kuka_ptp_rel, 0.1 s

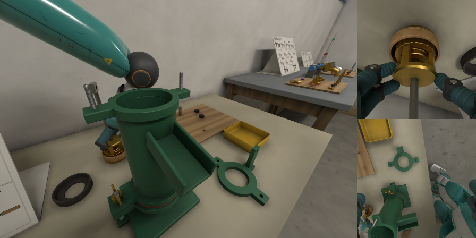R joints 98 72 -54 117 -67 105 44, 362 -197 384, 0 1 -100, -88 -48 0, 126, tips 0 -75 146, 12 74 147, -12 74 147. L joints 95 33 -108 83 -101 83 -119, 498 199 67, 10 53 -84, -98 21 1, 44, tips 0 31 144, 12 -32 147, -12 -29 145. Torso joints 481. Base. Head 0 30. Camera 198 0 310, 87 0 -50, 0 -100 0

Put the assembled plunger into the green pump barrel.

R: PTP_REL {A1 -0.01, A2 0.04, A3 0.02, A4 0.09, A5 0.03, A6 -0.02, A7 0.05}
L: PTP_REL {A1 0.14, A2 0.09, A3 0.10, A4 0.12, A5 0.20, A6 0.21, A7 0.16}
L: GRIP(39.3)
L: SET_thumb({thumb_x 0.0, thumb_y 9.6, thumb_z 2.0})
L: SET_index({index_x 0.0, index_y -8.6, index_z 1.6})
L: SET_middle({middle_x 0.0, middle_y -6.6, middle_z 1.0})
